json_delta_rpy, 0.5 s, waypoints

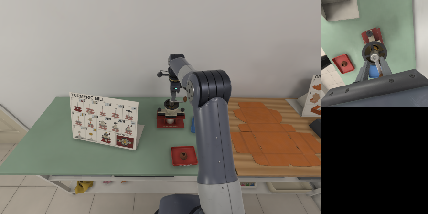R 643 153 238, 0 1 -100, 100 10 0, 33. Base. Camera 23 163 781, 70 7 -71, 11 -99 0

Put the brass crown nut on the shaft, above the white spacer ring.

{"arm": {"position": {"x": -38.8, "y": -108.7, "z": 8.9}, "rotation": {"roll": -0.5, "pitch": -0.2, "yaw": -6.1}}, "base": {"forward": 0.0, "left": 0.1, "turn_left": 0.0}}
